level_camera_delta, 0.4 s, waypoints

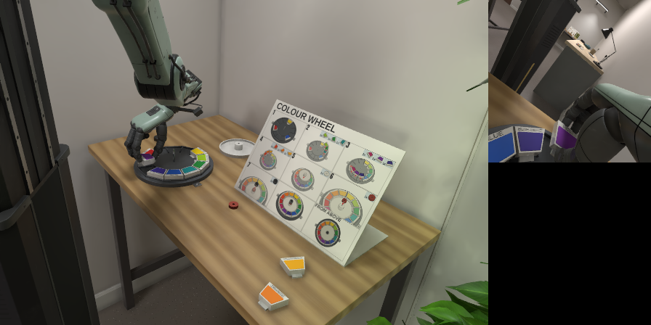R -281 544 1033, -17 98 -8, -77 -19 -61, 35, tips 20 27 148, 31 81 150, 8 81 150, -14 52 67. Base. Camera 615, 2 47 88, 100 -5 0

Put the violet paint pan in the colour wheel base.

R501505496499496500485t501516496i499493499m499491496r500500500 B500500500
